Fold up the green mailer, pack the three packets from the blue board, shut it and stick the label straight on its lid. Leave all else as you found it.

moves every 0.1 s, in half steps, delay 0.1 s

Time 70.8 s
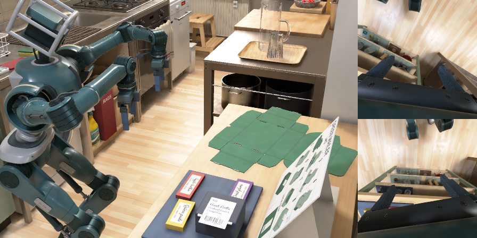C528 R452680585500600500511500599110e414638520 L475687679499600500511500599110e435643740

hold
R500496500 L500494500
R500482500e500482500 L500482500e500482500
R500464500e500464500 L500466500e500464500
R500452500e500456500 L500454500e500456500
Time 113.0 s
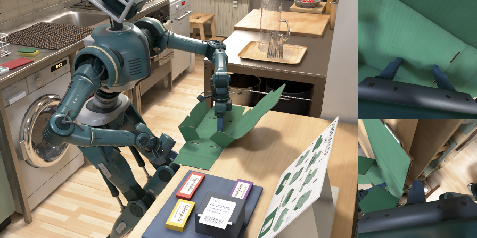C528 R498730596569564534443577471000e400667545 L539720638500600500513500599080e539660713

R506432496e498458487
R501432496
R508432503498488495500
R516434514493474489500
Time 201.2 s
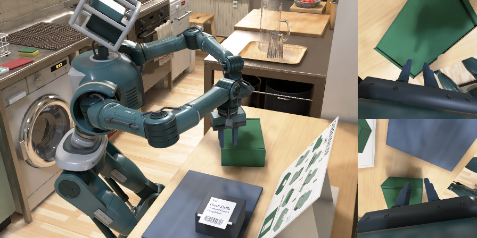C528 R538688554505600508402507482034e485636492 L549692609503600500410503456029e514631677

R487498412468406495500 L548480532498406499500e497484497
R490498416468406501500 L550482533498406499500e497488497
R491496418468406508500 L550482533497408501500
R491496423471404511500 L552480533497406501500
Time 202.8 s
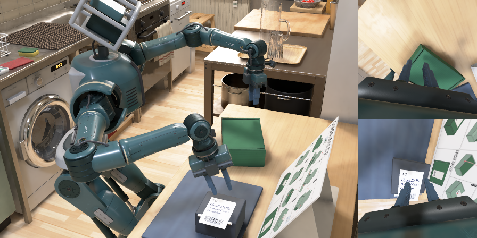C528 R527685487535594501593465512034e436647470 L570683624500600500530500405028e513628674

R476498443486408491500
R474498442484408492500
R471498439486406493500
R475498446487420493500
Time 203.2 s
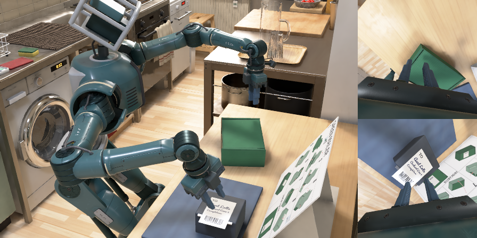C528 R523684475536592516567462565034e428649470 L570683624500600500530500405028e513628674

R487500472492458497500
R498500495496488501500
hold
R500500500
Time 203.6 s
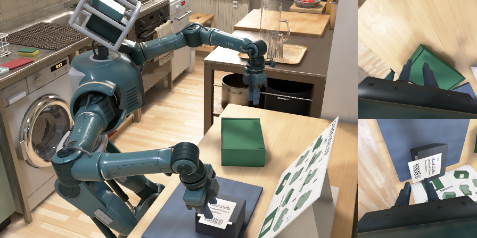C528 R518684467530592525529466589034e430648470 L570683624500600500530500405028e513628674

hold
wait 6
R500498500e500498500
Re500498500
Re500498500
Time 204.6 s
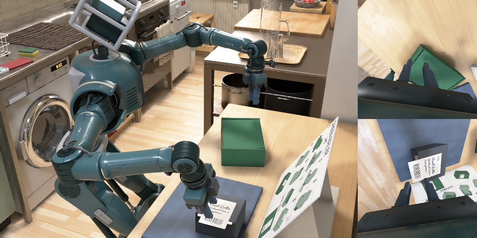C528 R518683467530592524530467590034e430648470 L570683624501600500530500405028e513627674

Re500500500
Re500500500
Re500500500
Re502500501
Re503500499
Re503500499
Re503500499
R500498500e503500499
Re503500499
R502500501e503498499
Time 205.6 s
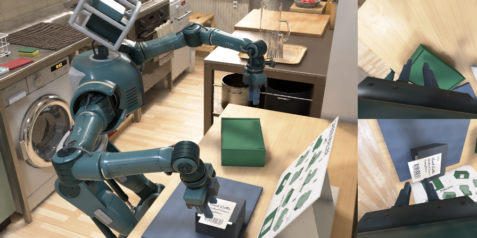C528 R518683467530592524530467590034e430648470 L570683624500600500530500405028e513628674

R503518503513498505500e511498500
R504550508538498512500e530500500
R504568512547498512500e545564503 Le500500500
R507560517533498510500e538584507
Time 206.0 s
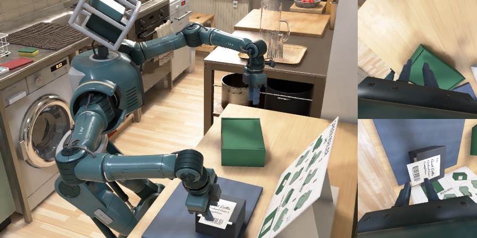C528 R519688468526589537530456585034e433648470 L570683624501600500530500405028e513628674

R503556522527500508500e529592508
R497556520
R493548514
R486532510
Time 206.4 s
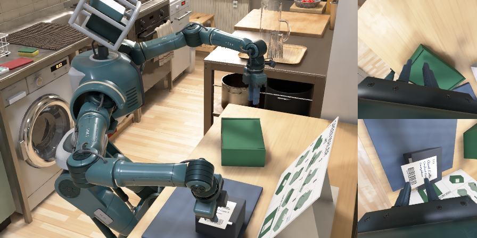C528 R522691471522587544528451583034e439652470 L570683624501600500530500405028e513627674

R486518504516508503500
hold
R496504501
hold
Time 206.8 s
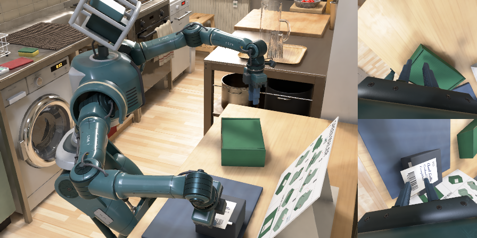C528 R521694472523583552532444576034e439660471 L570683624500600500530500405028e513627674

L500500500
R494502494
R486502480
R485506476499498502500
R490508486499498502500e501512503
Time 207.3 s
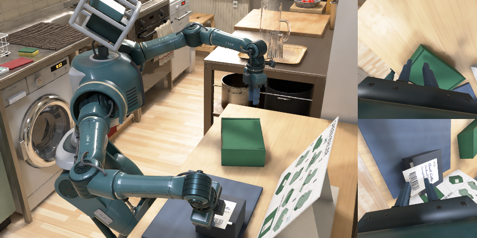C528 R520694471522583551533444576034e438659471 L571684624500600500530500405028e513627674

R498514499e503520503
R502520507e499512502
R505512510e499508502
R505494510
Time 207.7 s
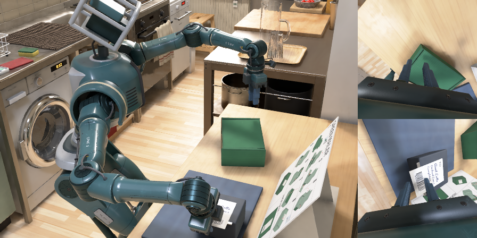C528 R519698470521583552532444576034e439662471 L570684624500600500530500405028e513627674

R505486510
R504484512
R503488510
R502494505
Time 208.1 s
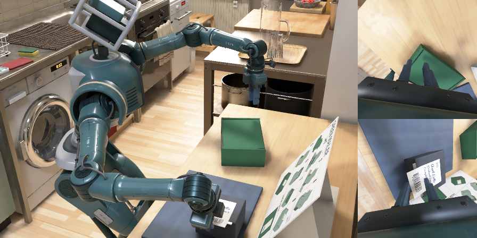C528 R519695472521583551532445577035e439662471 L571683624501600500530500405028e513627674

hold
hold
R501500503502500501466
R501498503
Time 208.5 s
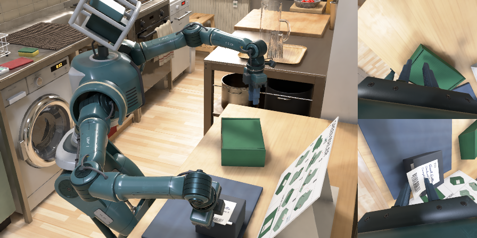C528 R520695472521583551533445577035e439662471 L570683624501600500530500405028e513627674

R503498503503500499500
hold
R504504506
R505504504
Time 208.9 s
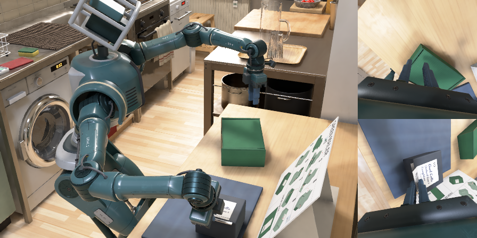C528 R519693471521583551533444576003e439662471 L570683624501600500530500405028e513627674

hold
hold
hold
R506488506
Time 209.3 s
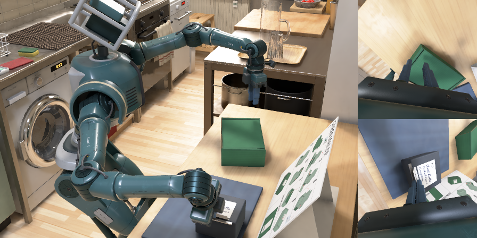C528 R520692472522582553532443576000e440662471 L570683625501600500530499405028e513627674

R509466516
R512442526
R511432527500502500500
R514428533501504498500
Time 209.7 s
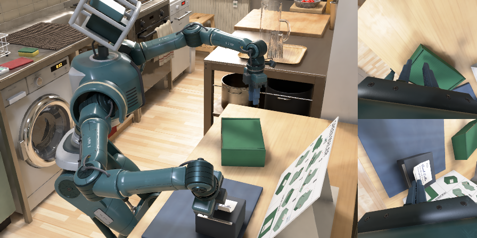C528 R521685475521583552532444576000e442662471 L571684624500600500530500405028e513627674

R517430548501508498500
R524454576501520498500
R528482599503530499500
R531496611505534498500
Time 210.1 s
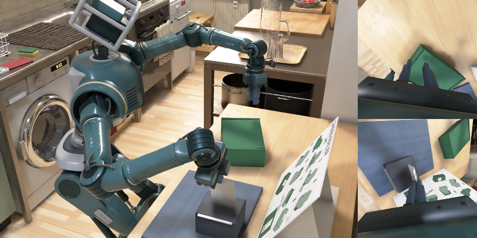C528 R525672487526583550538444573000e445661472 L571683624500600500530500405028e513627674

R532500613505536498500
R530502613506536496500
R530504613506538494500
R531504611506536494500
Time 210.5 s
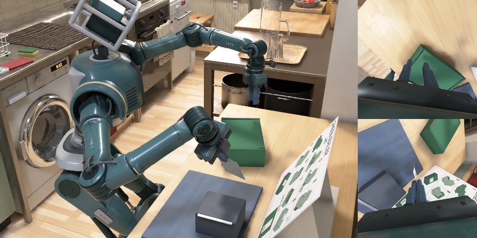C528 R532671511540581543555441559000e446663472 L571683624500600500530500405028e513627674

R532504611505536491500
R532506611506536489500
R530506613508536488500
R529506608508534488500
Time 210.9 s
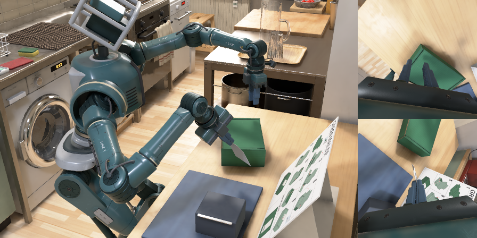C528 R539672536555577532566436540000e459670478 L571683624500600500530500405028e513627674

R531506609507536487500
R531510609505536487500
R529512608503534484500
R528514606504534482500e584510598
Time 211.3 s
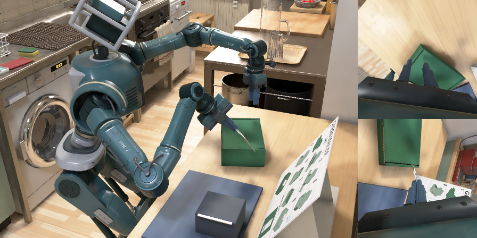C528 R545674560569570519568429519000e480677493 L571683624500600500530500405028e513627674

R529514604502534482500e580476590
R529514604502534482500e578446591
R527512597502532482500e568438594
R517508559502520488500e540458561
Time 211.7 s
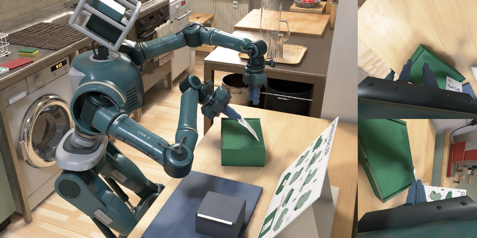C528 R551677584580560501560420501000e498673514 L571683624500600500530500405028e513627674

R506504519
hold
hold
R493518495e497496490
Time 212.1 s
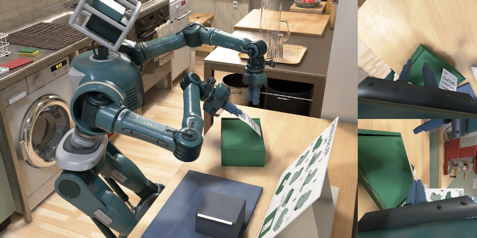C528 R553678591583556494555417495000e503667522 L570683624500600500530500405028e513627674

R486536491499500502500e495490483 L499502496500502500500
R483542494e496488486 L495510466500512500500
R481542500e499488491 L491520437500524500500
R483540500501500498500e500490494 L489524424502530501500
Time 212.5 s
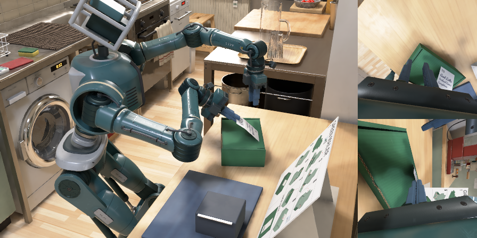C528 R551684591583556494556417496000e502666519 L570684621500600500527499404028e514628672

R483538500e501488498 L490524422500532500500
R482538502501500498500e502490501 L489522424500532500500
R485536501499500496500e503488503 L488526426500530500500
R491522501e503492503 L490530433500520500500
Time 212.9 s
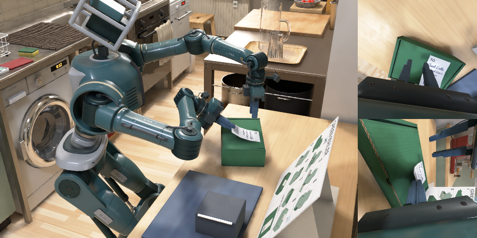C528 R547693591584555494554416495000e503663518 L568690604500600500503500400028e515632658

L490534443500512500500
L492536457
L492536468
L496532482
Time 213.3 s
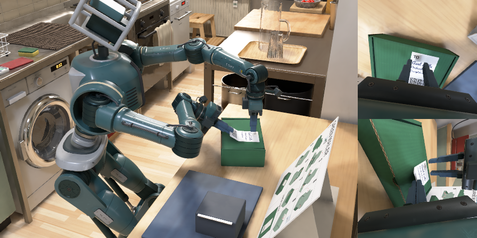C528 R546696591584553493553415496000e503662519 L565697592500600500492500400028e515637647

L500526494
L500516500
hold
L500508500500500500500
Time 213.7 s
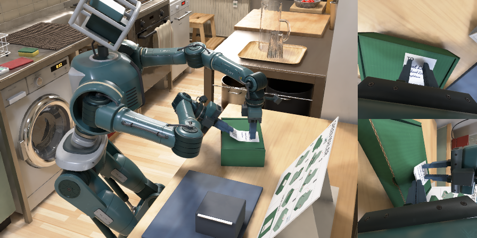C528 R546696591584553493553415496000e503662519 L565701589500600500492500400028e515639645

hold
R500500500500500500520
hold
hold
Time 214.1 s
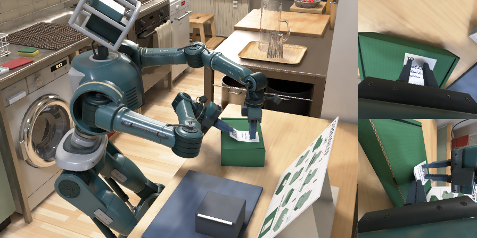C528 R546696591584553493553415496003e503662519 L565701589500600500492500400028e515639645

hold
hold
hold
R498500499
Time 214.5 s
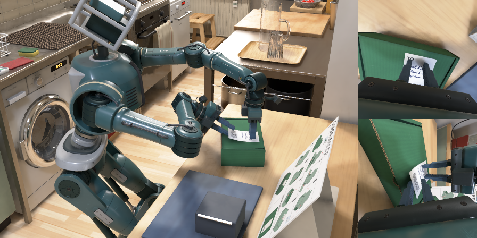C528 R546696591584553493553415496021e503662519 L565701589500600500492500400028e515639645

R480490501e505480504
R463478502e509462505
R458470498499500502500e507456509
R460472488500502506500e504448495 L496506501
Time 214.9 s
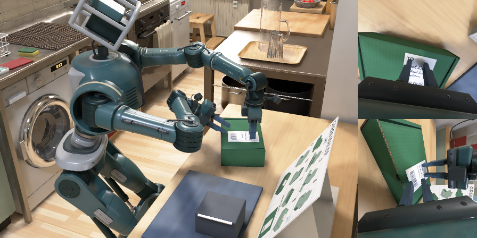C528 R540692591584553494553415496021e504658520 L565701589500600500492500400028e515639645

R471474456502500513500 L475494498
R483476422501500522500 L454484492
R487478406501500526500e440448396 L457496495
R491480406503500527500 L466516501
